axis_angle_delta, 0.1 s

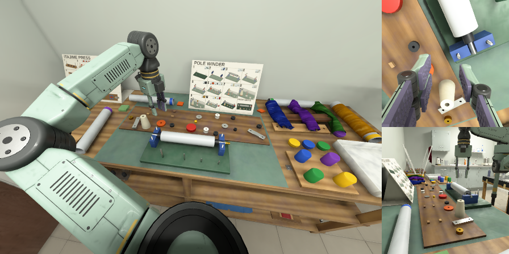R 689 162 186, 0 -1 -100, -85 53 0, 35. Base. Head 2 45. Camera 237 3 530, 71 2 -71, 3 -100 0

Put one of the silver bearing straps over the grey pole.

position: 2.6 5.2 -0.1; rotation: 0.05 0.01 -1.00 9.9
base: 0.0 0.0 0.0
